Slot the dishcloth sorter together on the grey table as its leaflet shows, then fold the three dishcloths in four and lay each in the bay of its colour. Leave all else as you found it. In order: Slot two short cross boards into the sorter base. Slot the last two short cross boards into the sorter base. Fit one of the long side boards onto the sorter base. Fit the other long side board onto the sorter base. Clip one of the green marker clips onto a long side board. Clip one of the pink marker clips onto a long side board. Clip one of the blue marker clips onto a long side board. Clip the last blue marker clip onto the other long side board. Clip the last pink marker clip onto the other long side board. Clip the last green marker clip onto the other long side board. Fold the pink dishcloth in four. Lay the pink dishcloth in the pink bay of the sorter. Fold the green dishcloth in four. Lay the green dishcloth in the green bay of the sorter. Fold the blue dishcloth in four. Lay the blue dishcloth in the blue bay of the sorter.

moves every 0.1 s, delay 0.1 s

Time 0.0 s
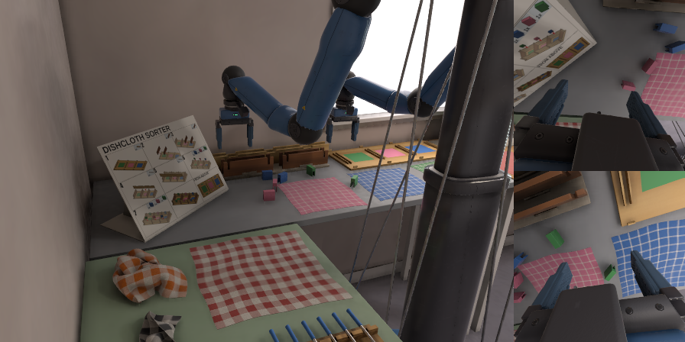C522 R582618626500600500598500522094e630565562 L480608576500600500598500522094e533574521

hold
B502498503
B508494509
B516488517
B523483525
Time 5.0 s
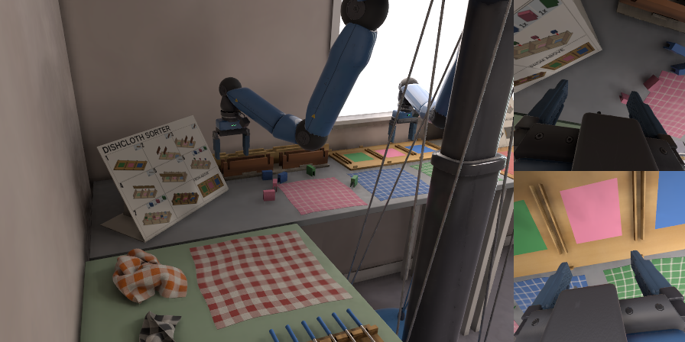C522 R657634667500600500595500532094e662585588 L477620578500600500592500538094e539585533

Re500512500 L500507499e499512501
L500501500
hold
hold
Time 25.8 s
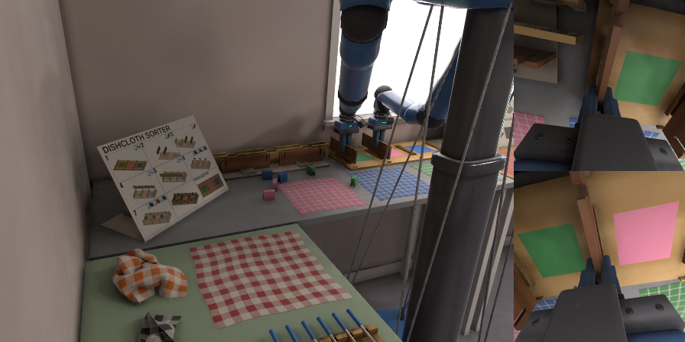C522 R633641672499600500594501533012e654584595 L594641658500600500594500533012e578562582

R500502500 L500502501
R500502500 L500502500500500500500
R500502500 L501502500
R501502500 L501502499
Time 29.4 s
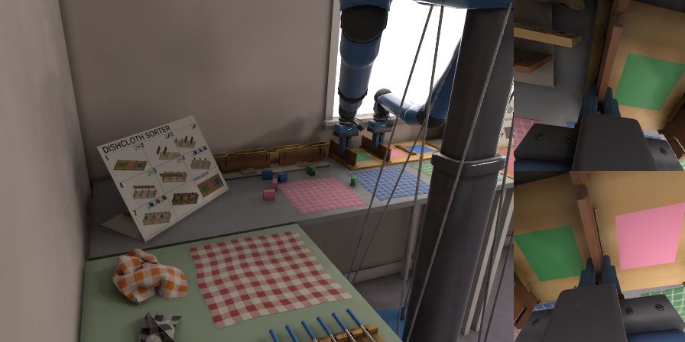C522 R633644672499600500594501533012e654584595 L594644658500600500594500533012e579559584

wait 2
R500501499 L500501499
R500503499 L500503499
R500504499 L500504499
R501505500 L500505500
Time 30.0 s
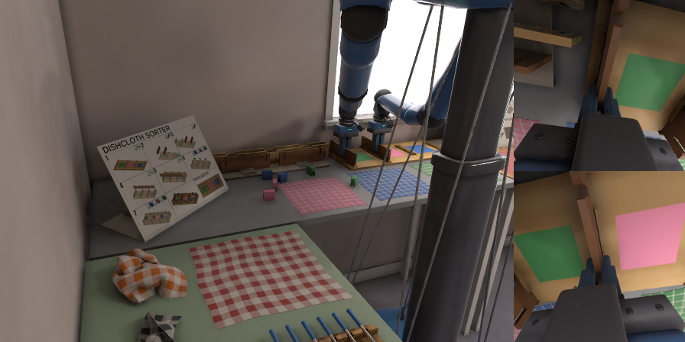C522 R633644672499600500594501533012e654584595 L594644658500600500594500533012e579558585

R501507500499500500500 L500507500
R501509500 L500509500
R500511500 L500511500
R500512500 L499512499
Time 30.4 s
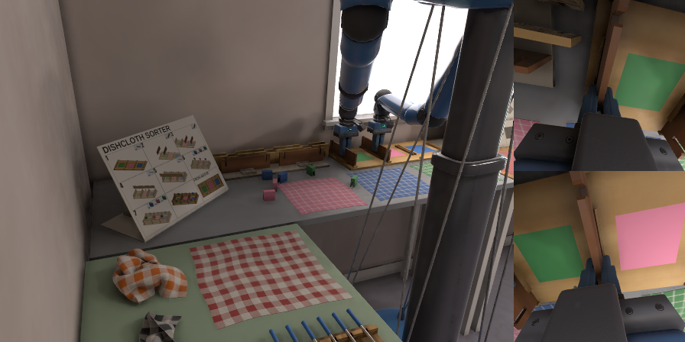C522 R633644672499600501594501533012e654584595 L594645658500600501594500533012e579555587

L499512499
hold
R501512499
hold
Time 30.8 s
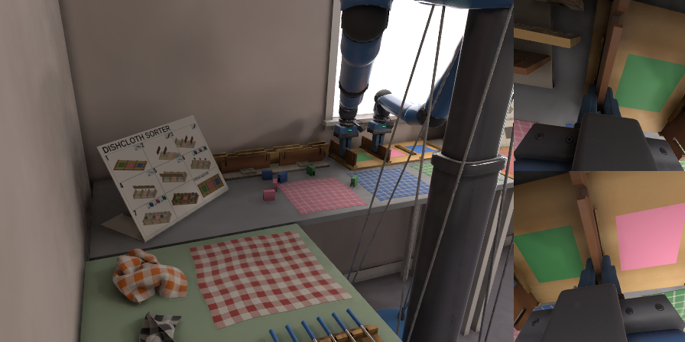C522 R633645672499600501594501533012e654584595 L594645658500600501594500533012e579555587

hold
R501509500 L499507499
R501506500 L499505499
R501503500 L499502499
R500500499 L500499499
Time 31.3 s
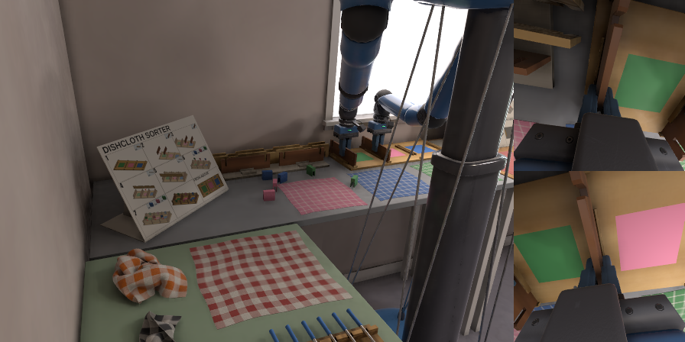C522 R633645672499600500594501533012e654584595 L594645658500600500594500533012e579558585

R500497499 L500496499
R500495499 L500494499
hold
hold
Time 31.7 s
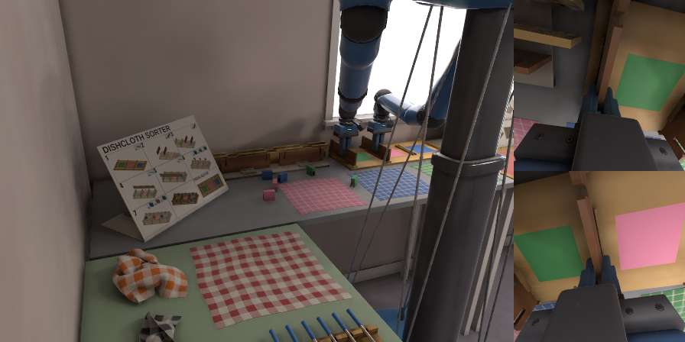C522 R633643672499600499594501533012e654584595 L594644658500600500594500533012e579559584

R500499500 L500499499
hold
hold
R500501500 L500502500
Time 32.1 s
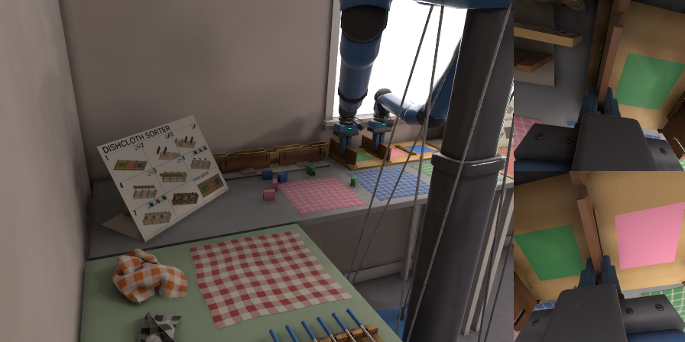C522 R633643672499600499594501533012e654584595 L594643658500600500594500533012e579560584

R500502499 L500503500
R500502499 L500503499
R500502500 L500502499
hold
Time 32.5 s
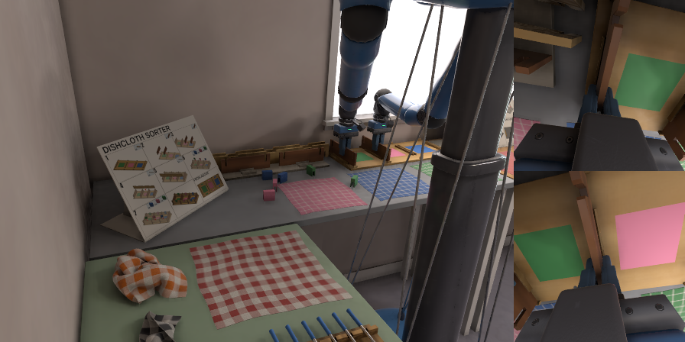C522 R633644672499600500594501533012e654584595 L594645658500600500594500533012e579559585

hold
L500500500
hold
hold
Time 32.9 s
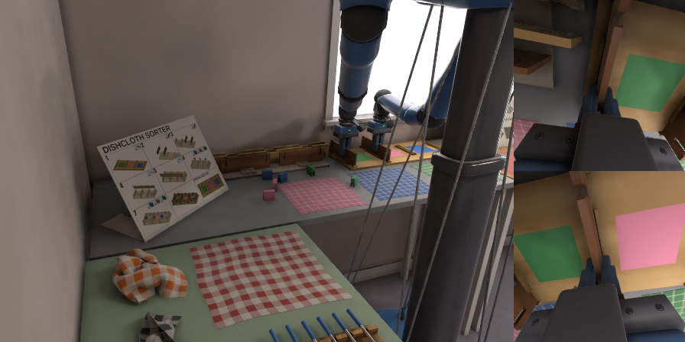C522 R633644672499600500594501533012e654584595 L594645658500600500594500533012e579558585

L500500499
R501500498 L500500498
L501500498
R501500496 L501500496
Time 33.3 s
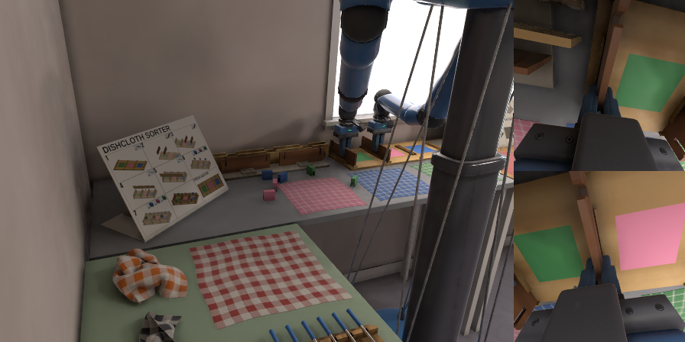C522 R633644672499600500594501533012e654584595 L594645658500600500594500533012e579559584

R502500495 L502500495
R502500494 L502500494
R502500493 L502499494
R502500493 L502499494
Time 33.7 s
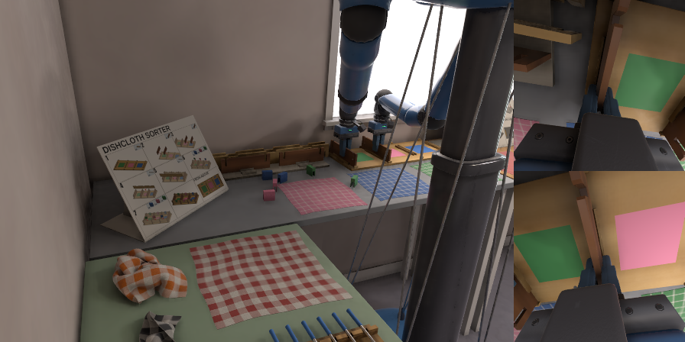C522 R634644671499600500594501533012e654585593 L594645657500600500594500533012e579562582

R502500493 L502500495
R503500492 L502500495
R503500492 L502499494
R503501492 L502499494
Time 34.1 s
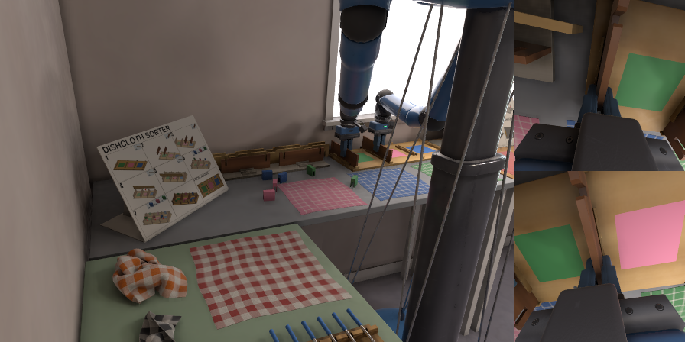C522 R634644669499600500594501534012e655586591 L595645655500600500594500534012e579565579

R503501492 L502499494
R503501492 L502500495
R503501492 L502500495
R503501492 L502499496
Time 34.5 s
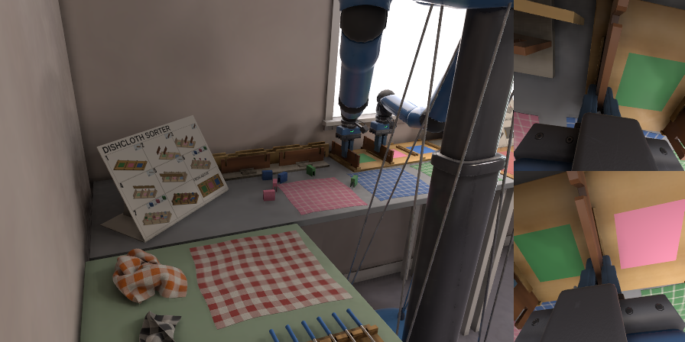C522 R635644668499600500594501534012e655587590 L596645653500600500594500534012e579567577

R503502493 L502499496
R502502493 L501499496
R502502493 L501499497
L501499498
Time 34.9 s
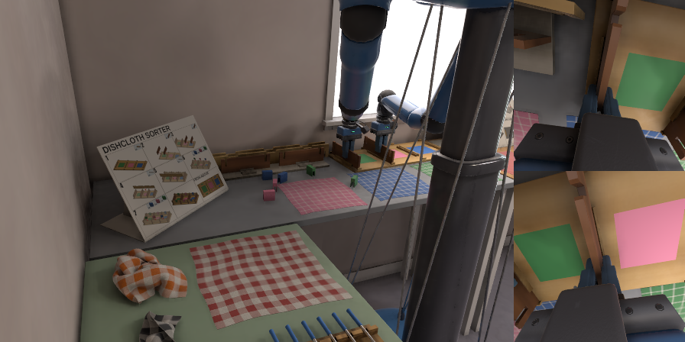C522 R635644666499600500594501534012e656587589 L596645652500600500594500534012e579569576

hold
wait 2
L500500500
R501502497 L500500501
R501503498499502500500 L499500502
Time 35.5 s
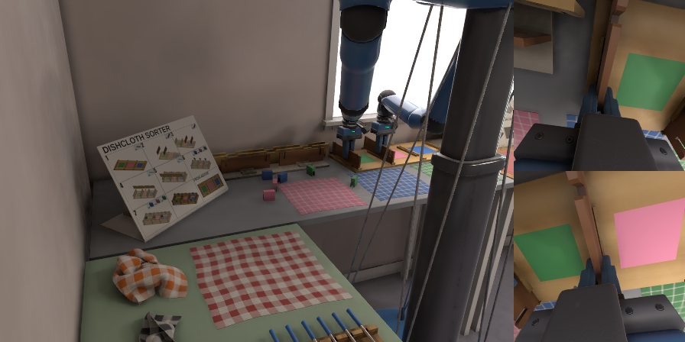C522 R635644666499600500594501534012e656587589 L596645652500600500594500534012e579568576

L499500504500502500500
R500503499 L498500505
R500503500 L498500505
L498500506
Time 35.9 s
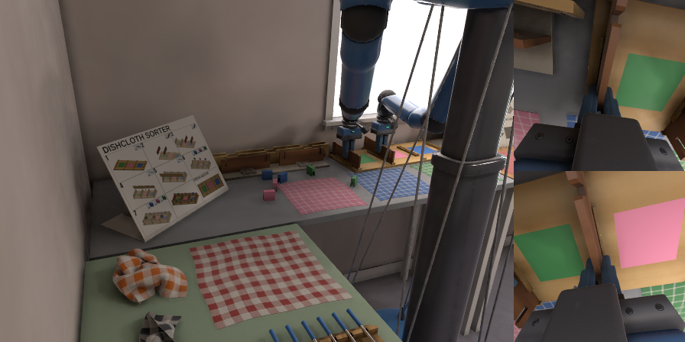C522 R635644666499600500594501534012e655587589 L596645652500600499594500534012e579567577

R500503500500502500500 L498500506
R500503500
hold
hold
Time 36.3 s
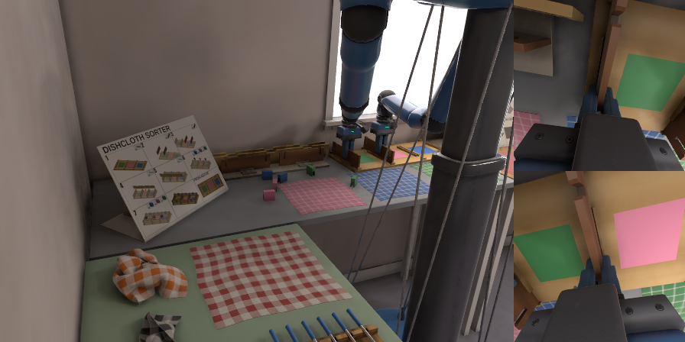C522 R635644667499600500594501533012e655587590 L596645653500600499594500533012e579566578

R500500501500500500500 L500500501500500500500
hold
hold
hold
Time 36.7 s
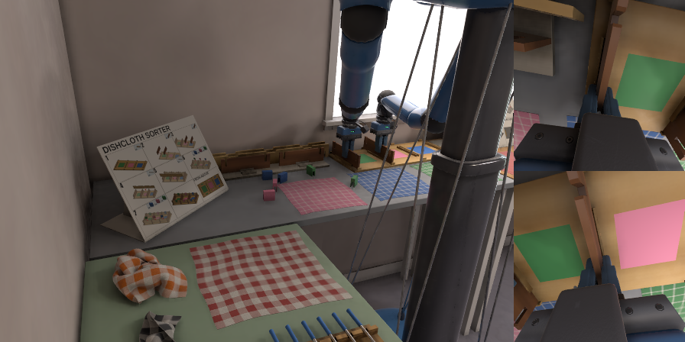C522 R635644667499600500594501534012e655587590 L596645653500600499594501534012e579567577

R500500500500500500500 L500500500500500500500
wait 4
R500500500500500500516 L500500500500500500516
hold
hold
hold
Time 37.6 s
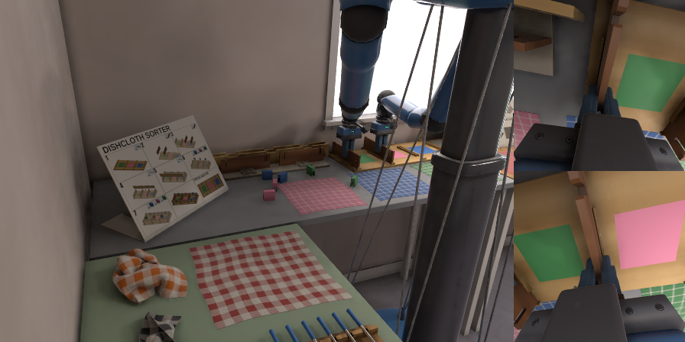C522 R635644667499600499594501534012e655587590 L596645653500600499594501534023e579567577

hold
hold
hold
hold
R500497499500502500500 L499495502500501500500
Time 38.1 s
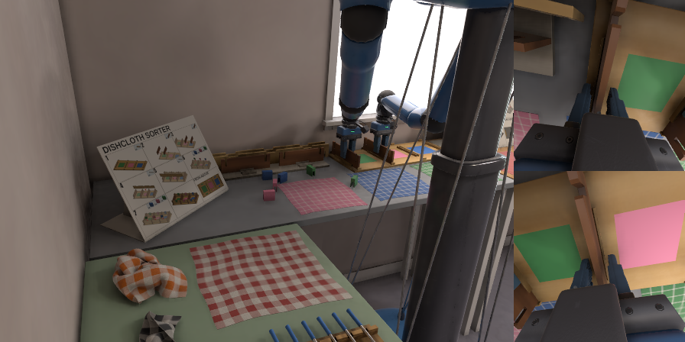C522 R635644667499600500594501534028e655587590 L596645653500600499594501534028e579567577

R500493498 L498490503501502500500
R500485499500501500500 L498480502
R500478499 L498472499500501500500
R503474497 L492472498500504499500
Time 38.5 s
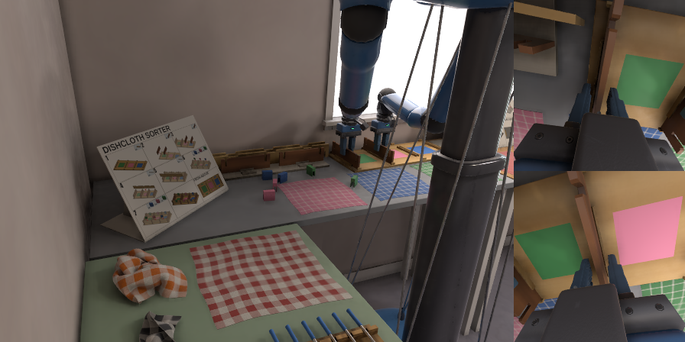C522 R635640667499600500595501532028e655587589 L595639654500600500595500532028e578568576

R508475494500500500509 L483478495500508499500
R515483488500501500500 L474486492500512500500
R522492482500501500516 L469493491500515500500
R526497479 L466496490500515500500
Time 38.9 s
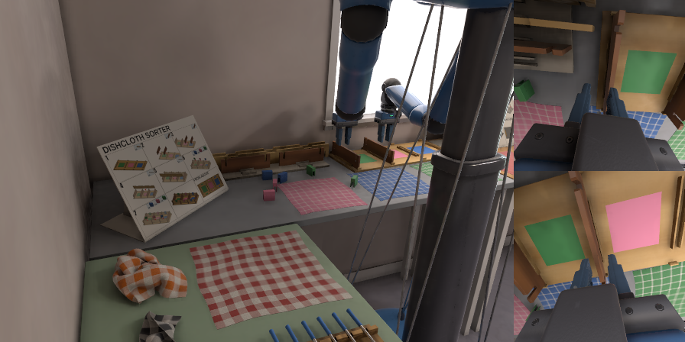C522 R640631663499600500595501531028e658589585 L587630651500600501598499518028e573573571

R527498479500501499517 L466497490500515500500
R528498479 L465499491500516500500
R528500480499500499506 L463500492499516500500
R529502480498500499500 L462501491499515501500
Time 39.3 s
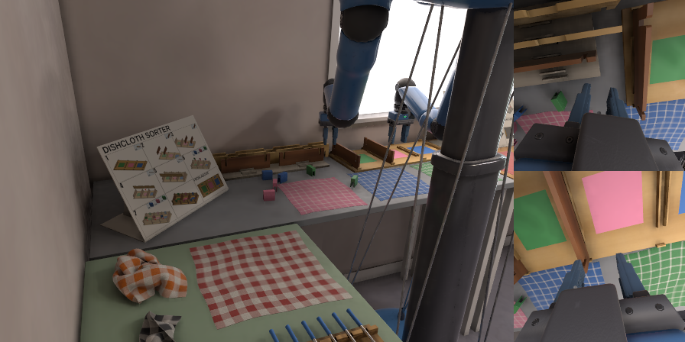C522 R652630653499600500595500530057e662592576 L571629647501600501600499494028e566577567

R529504481497500499507 L462501492500515501500
R529505481497500499500 L462502491500515500500
R530505481497500498506 L462501491500515500500
R530505481497500498500 L462500492500515501500
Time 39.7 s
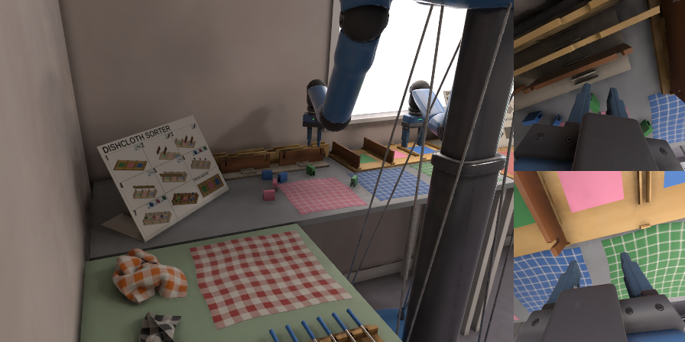C522 R665631645500600497595501530070e664593569 L554630644501600500596499472028e559579564

R529504481497500499506 L462501492500515501500
R530505481497500499500 L462501491500516500500
R530505482497500498507 L462501491500516500500
R529504481497500498500 L462501492500515500500
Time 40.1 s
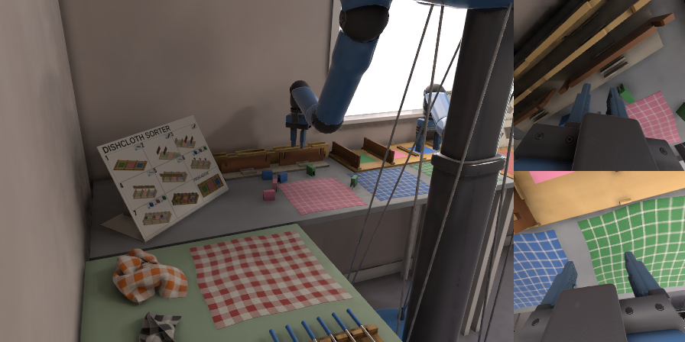C522 R678634636502600492595501530082e665594564 L538630640501600500586499450028e553579562

R530504481497500498506 L462501492500515500500
R530505481497500498500 L462501492500515501500
R529506481497500499505 L462500492500515501500
R527507481497500499500 L462500492500516500500
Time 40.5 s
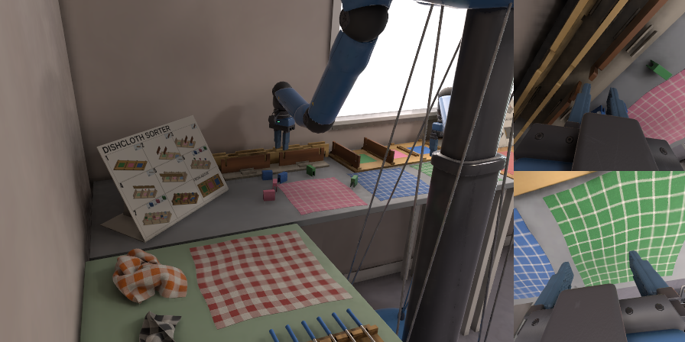C522 R691636628504599488595500530094e665594560 L521631637501600500573499431028e546578562

R526510480 L462500492500516500500
R522514479499500499500 L462501491500515501500
R519517478 L462501491500515501500
R518518478 L462501491500515500500
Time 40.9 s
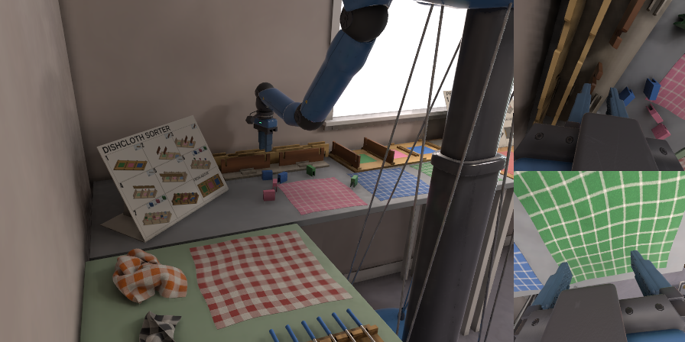C522 R701641619504599485595500530094e664594556 L504631634501600499554499416028e539575563

R518519478 L463500492500515500500
R515516482 L469500493500513500500
R511512486 L476500495500510501500
R508508490 L484500497500507501500
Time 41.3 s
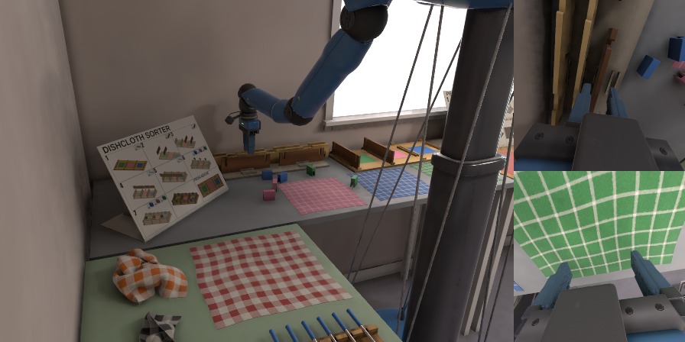C522 R708649610504599485595500530094e661594552 L489632630501600499536499407028e531572564

R505505494 L490500498500504500500
hold
hold
R500500500
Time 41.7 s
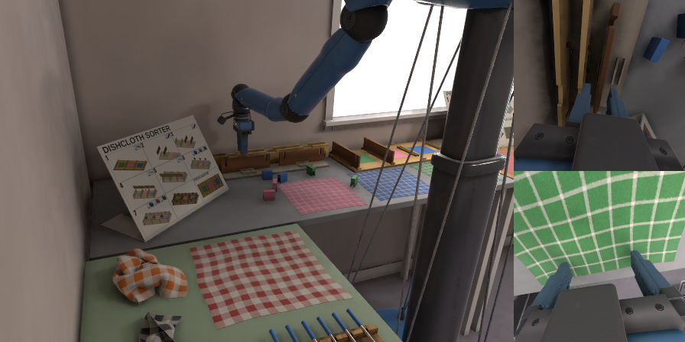C522 R710651608505599485595500530094e661594551 L485632630501600499530499405028e530571564

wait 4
R500500501
hold
hold
hold
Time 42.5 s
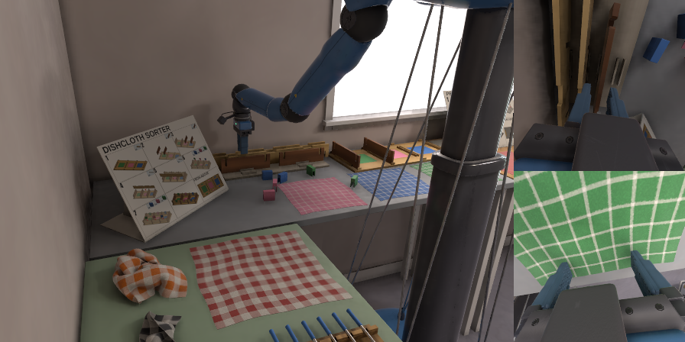C522 R710651608505599485595500530094e661594552 L485632630501600499531499405028e530571564

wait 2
R500501500
R501503500
R501504500500499500500
R500505500
R500505500500499500500
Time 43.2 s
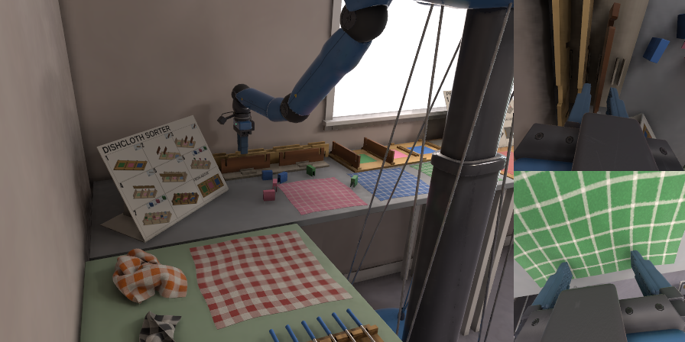C522 R710652608505599485595500531094e661594552 L485632630501600499531499405028e530571564

R500503500
R500500500
hold
hold
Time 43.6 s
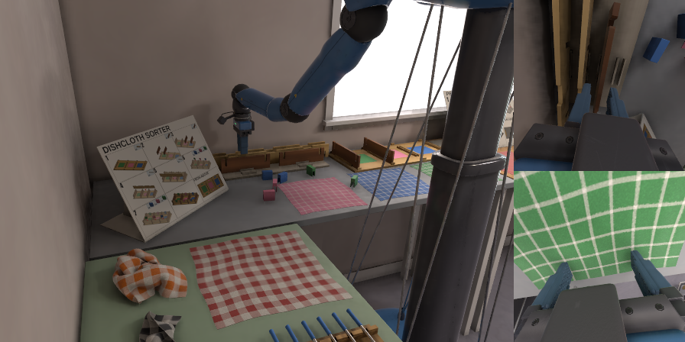C522 R710653608505599485595500532094e661594552 L485632630501600499531499405028e530571564

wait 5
R500501500
hold
hold
R500502499
R500502498
R501501497
R502501496
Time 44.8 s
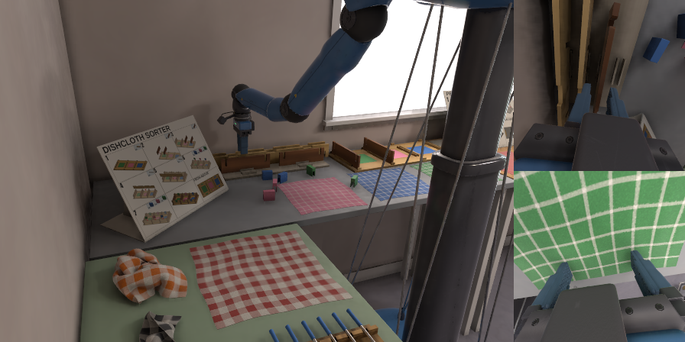C522 R710653608505599486595500532094e661594551 L485632630501600499531499405028e530571564

R502501494
R502502493
R502502494
R502502494
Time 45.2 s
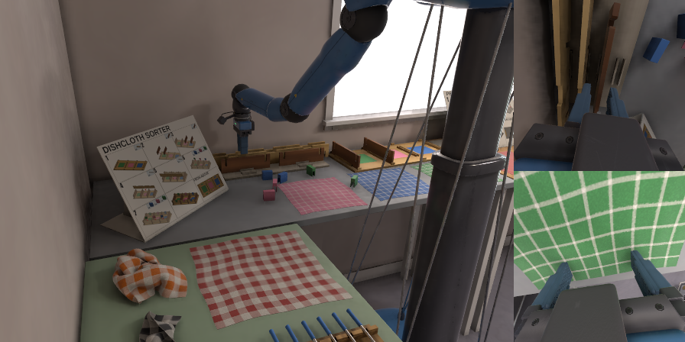C522 R711653606505599486595500532094e660594550 L485632630501600499531499405028e530571564

R502502493
R502502493
R502502493
R503502493
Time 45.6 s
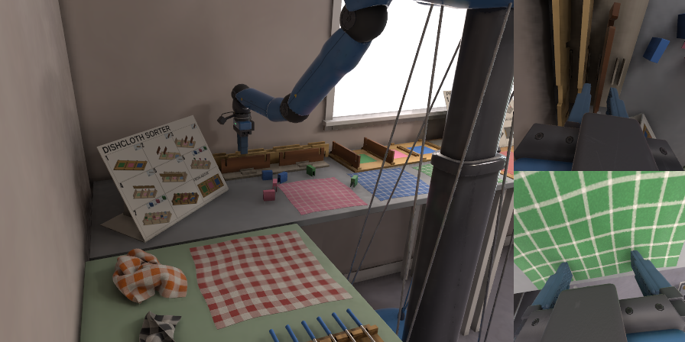C522 R712653604505599486595500532094e659594549 L485632630501600499531499405028e530571564

R502502494
R502502495
R501502496
R501502497
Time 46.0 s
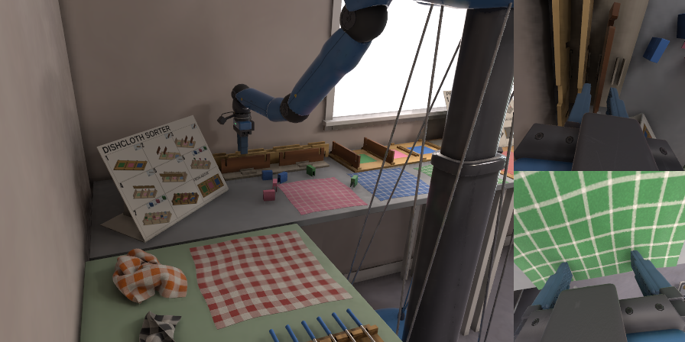C522 R712653602505599486595500532094e658593549 L485632630501600499531499405028e530571564

hold
hold
R500501498
R499498499
R497494502
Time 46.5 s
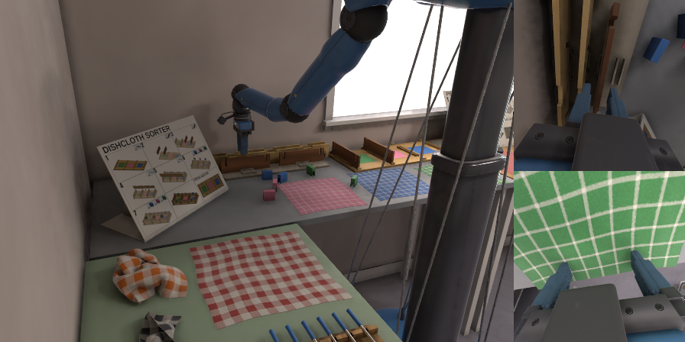C522 R712653601505599486595500532094e658593549 L485632630501600499531499405028e530571564

R493488506
R488484510
R480485516502500501500
R473488521503499501500
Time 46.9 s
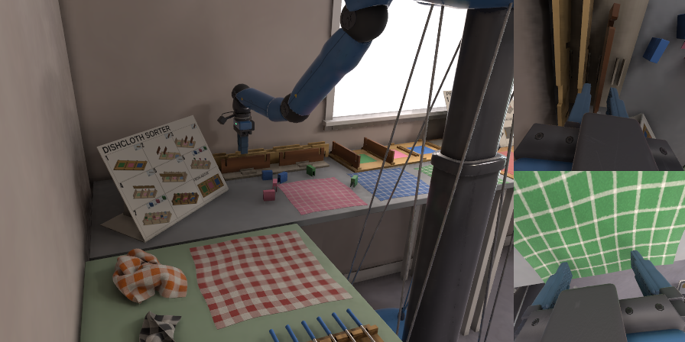C522 R707647606505599487595500532094e659593548 L485632630501600499531499405028e530571564

R468491523503499501500
R467493524503500502500
R466494523504500502500
R465494522504500502500
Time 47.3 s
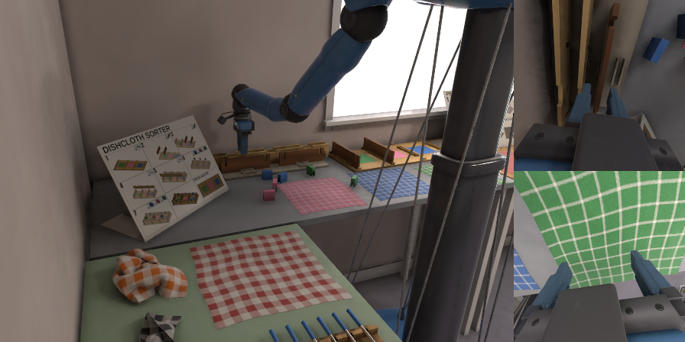C522 R694644615504599490595500532094e661594548 L485632630501600499531499405028e530571564

R463495516503500502500
R462497510503500501500
R460499504503500501500
R458499500502500502500
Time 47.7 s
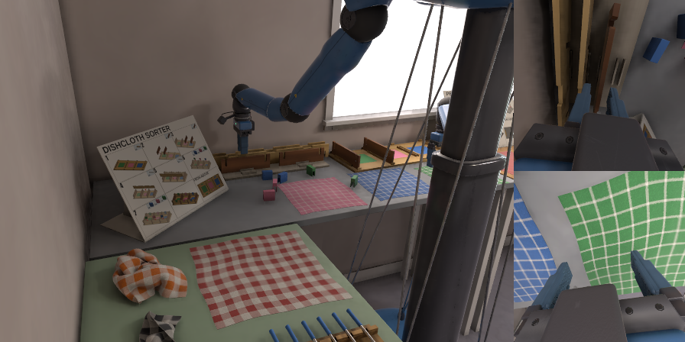C522 R678642622503600495595499533094e662593546 L485632630501600499531499405028e530571564

R458500497502500502500
R459501494502500502500
R461501490502500501500
R463501486
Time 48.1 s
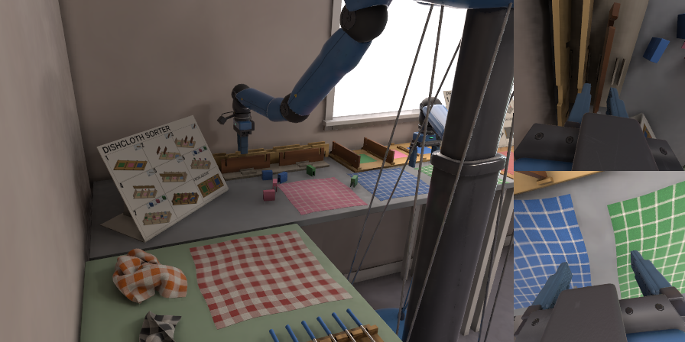C522 R660642620501600498595499533094e665593541 L485632630501600499531499405028e530571564

R467502479501500501500
R470503474
R472504470
R473504468
